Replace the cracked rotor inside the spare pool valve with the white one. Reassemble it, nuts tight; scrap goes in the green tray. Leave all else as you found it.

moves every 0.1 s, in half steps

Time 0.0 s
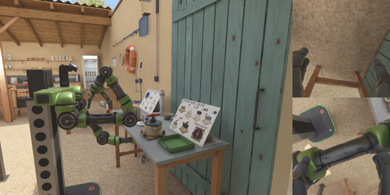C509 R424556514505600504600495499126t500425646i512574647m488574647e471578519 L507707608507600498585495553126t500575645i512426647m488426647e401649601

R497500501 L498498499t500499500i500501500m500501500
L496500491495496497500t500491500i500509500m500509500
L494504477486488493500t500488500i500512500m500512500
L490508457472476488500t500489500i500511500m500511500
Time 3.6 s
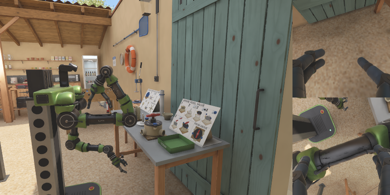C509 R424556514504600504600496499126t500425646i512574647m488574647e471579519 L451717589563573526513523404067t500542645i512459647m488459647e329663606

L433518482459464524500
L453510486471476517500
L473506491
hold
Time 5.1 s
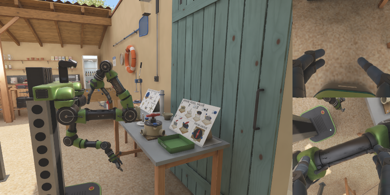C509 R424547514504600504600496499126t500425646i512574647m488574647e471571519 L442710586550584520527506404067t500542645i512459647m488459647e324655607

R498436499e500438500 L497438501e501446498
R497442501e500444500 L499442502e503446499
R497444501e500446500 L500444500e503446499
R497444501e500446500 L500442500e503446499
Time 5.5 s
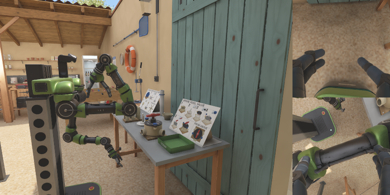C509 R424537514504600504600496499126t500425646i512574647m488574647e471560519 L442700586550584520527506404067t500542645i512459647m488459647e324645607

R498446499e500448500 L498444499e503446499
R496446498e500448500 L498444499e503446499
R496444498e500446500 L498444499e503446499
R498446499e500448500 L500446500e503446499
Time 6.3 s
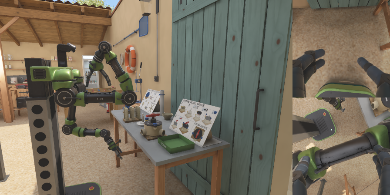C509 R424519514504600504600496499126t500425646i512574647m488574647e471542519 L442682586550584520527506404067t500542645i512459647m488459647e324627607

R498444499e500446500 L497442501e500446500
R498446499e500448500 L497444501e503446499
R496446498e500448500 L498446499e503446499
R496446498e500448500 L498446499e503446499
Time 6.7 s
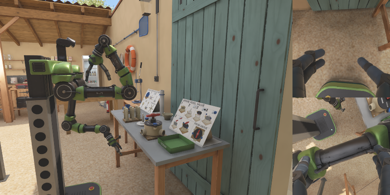C509 R424510514504600504600496499126t500425646i512574647m488574647e471533519 L442673586550584520527506404067t500542645i512459647m488459647e324618607

R497444501e500446500 L500444500e503446499
R497444501e500448500 L500446500e503446499
R497446501e499448502 L500446500e503446499
R498446499e500448500 L498446499e503446499
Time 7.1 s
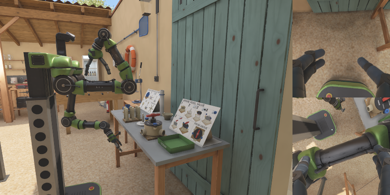C509 R424500514504600504600496499126t500425646i512574647m488574647e471524519 L442664586550584520527506404067t500542645i512459647m488459647e324609607

R498444499e500446500 L498444499e503446499
R496444498e500446500 L498444499e503446499
R496448498e500450500 L497448501e503446499
R496458500e500460500 L497456501e503446499
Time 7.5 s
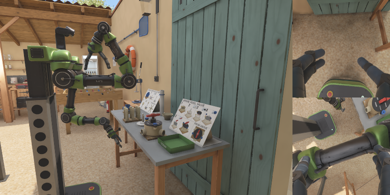C509 R424492514504600504600496499126t500425646i512574647m488574647e471515519 L442655586550584520527506404067t500542645i512459647m488459647e324600607

R497468501e500470500 L497468501e503456499
R497480501 L498480499e503472499
hold
R498494499 L500494500
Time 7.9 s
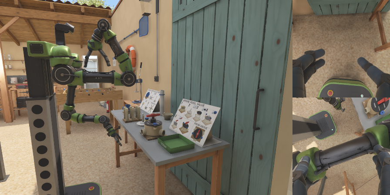C509 R424489514504600504600496499126t500425646i512574647m488574647e471511519 L442652586550584520527506404067t500542645i512459647m488459647e324594607

hold
hold
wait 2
R497494501 L498494499
R497488501e500490500 L498486499e503490499
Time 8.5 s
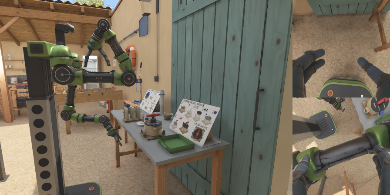C509 R424488514504600504600496499126t500425646i512574647m488574647e471511519 L442652586550584520527506404067t500542645i512459647m488459647e324594607

R498476499e500480500 L498476499e503478499
R496466498e500468500 L498466499e503464499
R496456498e500458500 L498456499e503454499
R496446500e500448500 L498444499e503448499
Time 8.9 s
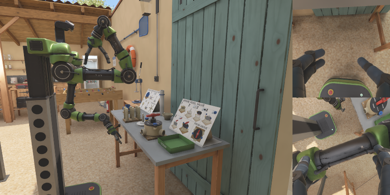C509 R424484514504600504600496499126t500425646i512574647m488574647e471506519 L442648586550584520527506404067t500542645i512459647m488459647e324589607

R497436501e500438500 L498434499e501446498
R497432501e500434500 L497432501e500446500
R498436499e500438500 L497438501e501446498
R496442498e500444500 L497442501e503446499
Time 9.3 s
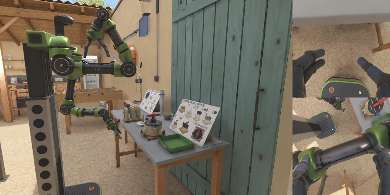C509 R424473514504600504600496499126t500425646i512574647m488574647e471495519 L442636586550584520527506404067t500542645i512459647m488459647e324580607

R496444498e500446500 L498444499e503446499
R496444498e500446500 L498444499e503446499
R497446501e500448500 L498446499e503446499
R497446501e500448500 L498444499e503446499
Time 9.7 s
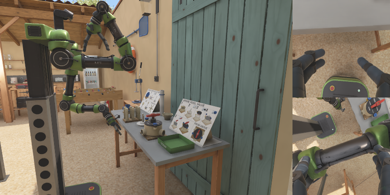C509 R424463514504600504600496499126t500425646i512574647m488574647e471486519 L442627586550584520527506404067t500542645i512459647m488459647e324571607

R497448501e499450502 L498446499e503446499
R498444499e500446500 L500444500e503446499
R496442498e500444500 L500442500e503446499
R496444498e500446500 L498444499e503446499
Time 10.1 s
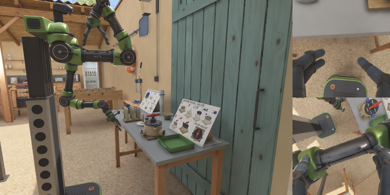C509 R424454514504600504600496499126t500425646i512574647m488574647e471477519 L442618586550584520527506404067t500542645i512459647m488459647e324562607

R496444500e500446500 L498444499e503446499
R497446501e500450500 L497446501e503446499
R497446501e500448500 L497446501e503446499
R498446499e500448500 L497444501e503446499
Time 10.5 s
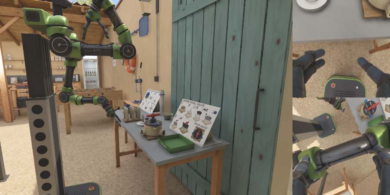C509 R424445514504600504600496499126t500425646i512574647m488574647e471468519 L442609586550584520527506404067t500542645i512459647m488459647e324553607

R496444498e500448500 L498444499e503446499
R496446498e500448500 L498446499e503446499
R496444500e500446500 L498446499e503446499
R496446500e500448500 L498444499e503446499
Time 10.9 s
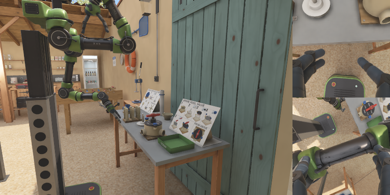C509 R424436514504600504600496499126t500425646i512574647m488574647e471459519 L442600586550584520527506404067t500542645i512459647m488459647e324544607

R497444501e500446500 L498444499e503446499
R498446499e500448500 L498444499e503446499
R498446499e500448500 L498446499e503446499
R496450498e500452500 L498450499e503446499
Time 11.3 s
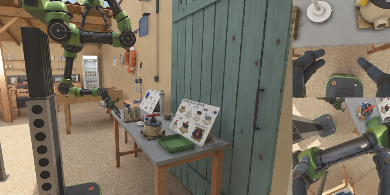C509 R424427514504600504600496499126t500425646i512574647m488574647e471450519 L442591586550584520527506404067t500542645i512459647m488459647e324535607

R496456500e500458500 L498456499e503446499
R496466500e499468502 L497466501e503456499
R496478500 L497478501e503472499
hold
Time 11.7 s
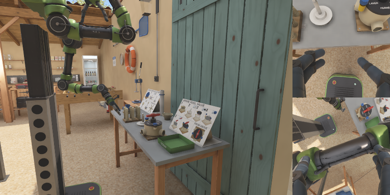C509 R424421514504600504600496499126t500425646i512574647m488574647e471444519 L442585586550584520527506404067t500542645i512459647m488459647e324527607

R498494499
hold
L498496499
hold
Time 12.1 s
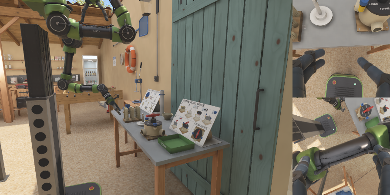C509 R424421514504600504600496499126t500425646i512574647m488574647e471443519 L442584586550584520527506404067t500542645i512459647m488459647e324526607

hold
R496498500 E500501
E496514
E488542
E478575
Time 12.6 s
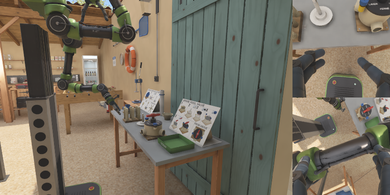C509 R424421514504600504600496499126t500425646i512574647m488574647e471443519 L442584586550584520527506404067t500542645i512459647m488459647e324526607

E471601
E468610
E472598
E481567
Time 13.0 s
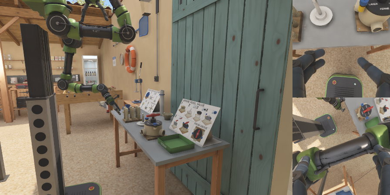C509 R424421514504600504600496499126t500425646i512574647m488574647e471443519 L442584586550584520527506404067t500542645i512459647m488459647e324526607

hold
hold
hold
hold
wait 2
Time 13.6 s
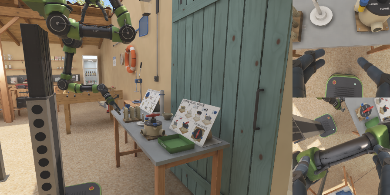C509 R424421514504600504600496499126t500425646i512574647m488574647e471443519 L442584586550584520527506404067t500542645i512459647m488459647e324526607

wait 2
R496500499499500502500
R496500499498500506500
R494502498497498510500
R492504498496498513500
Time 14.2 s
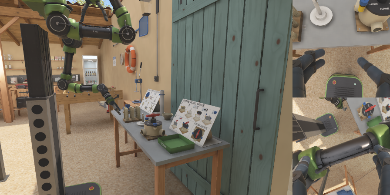C509 R423421514501600503600499499126t500425646i512574647m488574647e470444519 L442584586550584520527506404067t500542645i512459647m488459647e324526607

R492506498494496519500
R492506498491496522500
R491506495490496528500
R491506495488494532500
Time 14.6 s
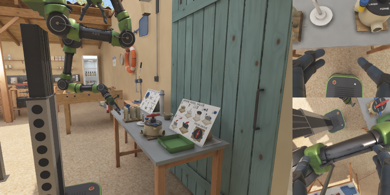C509 R422422513487599499599513501126t500425646i512574647m488574647e469450520 L442584586550584520527506404067t500542645i512459647m488459647e324526607

R491506495487494536500
R492504493486494540500
R493502494485492544500
R496502493484492547500
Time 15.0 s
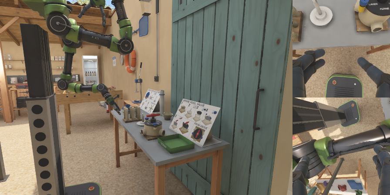C509 R421423512465593490593536503126t500425646i512574647m488574647e467461521 L442584586550584520527506404067t500542645i512459647m488459647e324526607

R498500493483490551500
R502498492479490556500
R507496492478488560500
R514496494475488564500
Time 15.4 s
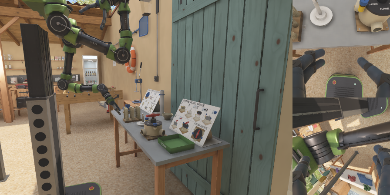C509 R421422510438575477576565503126t500425646i512574647m488574647e461475521 L442584586550584520527506404067t500542645i512459647m488459647e324526607

R523494494475486565500
R530496496473484569500
R538498499473482571500
R549502502472482575500
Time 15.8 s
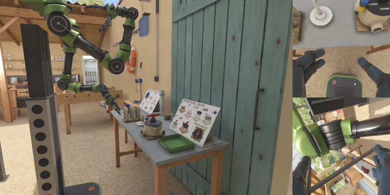C509 R426421509417540461545589496126t500425646i512574647m488574647e451492520 L442584586550584520527506404067t500542645i512459647m488459647e324526607

R559508505471480577500
R571516506469480578500
R580528511468478580500
R589542516469476583500
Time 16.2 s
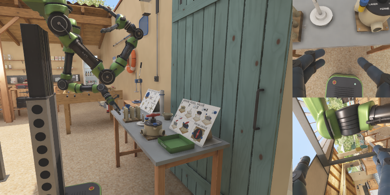C509 R438422511415492448502598482126t500425646i512574647m488574647e436508517 L442584586550584520527506404067t500542645i512459647m488459647e324526607

R596558520468476587500
R601576524468474588500
R605598533465476590500
R603620576451494594500
